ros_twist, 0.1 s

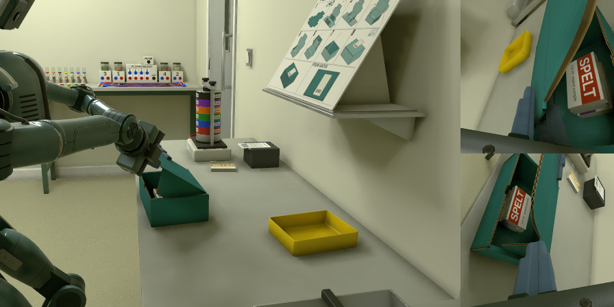R 410 -147 173, 41 71 -58, 51 35 79, 0. L 462 55 123, 47 -82 -32, -55 0 -83, 8. Base. Camera 306 -1155 464, 27 93 -26, 96 -27 2

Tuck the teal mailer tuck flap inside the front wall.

right_twist: {linear: {x: -0.028, y: 0.209, z: 0.099}, angular: {x: -0.97, y: -0.10, z: 0.44}}
right_gripper: {position: 0.000}
left_twist: {linear: {x: 0.000, y: 0.000, z: 0.000}, angular: {x: 0.00, y: 0.00, z: 0.00}}
left_gripper: {position: 0.000}
cmd_vel: {linear: {x: 0.000, y: 0.000}, angular: {z: 0.00}}
